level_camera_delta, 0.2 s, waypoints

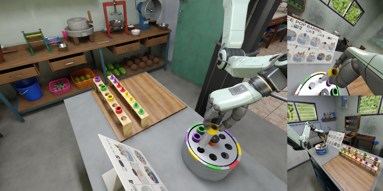R 236 397 301, -14 99 -7, -99 -13 6, 16, tips 20 31 149, 21 79 150, 8 54 76, -14 52 67. Camera 648, 0 65 76, 100 0 0

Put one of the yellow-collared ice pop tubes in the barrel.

R504510497500500499485t500510498i501490498m500500500r500500500
